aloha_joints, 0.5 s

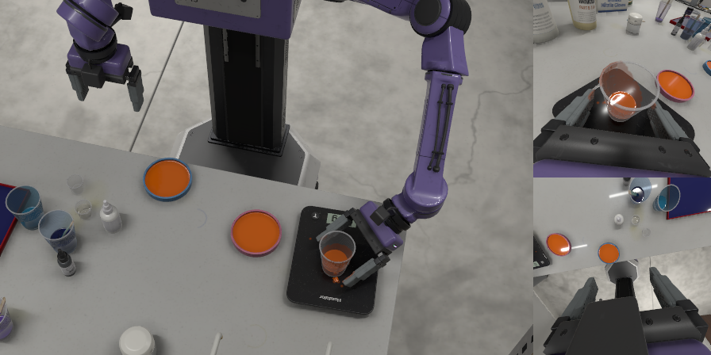R joints 152 -2 28 66 23 -107 60, 533 -80 300, 0 0 -100, 0 -100 0, 94. L joints 128 52 12 78 39 -50 85, 628 373 48, 54 -64 -54, -76 -65 0, 94. Torso joints 733. Camera 1302 386 1359, -53 -12 -84, -23 97 1
[2.232, 0.912, 0.217, 1.362, 0.682, -0.874, 1.484, 1.00, 2.650, -0.033, 0.487, 1.151, 0.395, -1.863, 1.049, 1.00, 0.733]

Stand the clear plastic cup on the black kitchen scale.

[2.504, 0.985, 0.021, 1.430, 0.603, -0.975, 1.587, 1.00, 2.651, -0.032, 0.487, 1.153, 0.395, -1.862, 1.048, 1.00, 0.733]
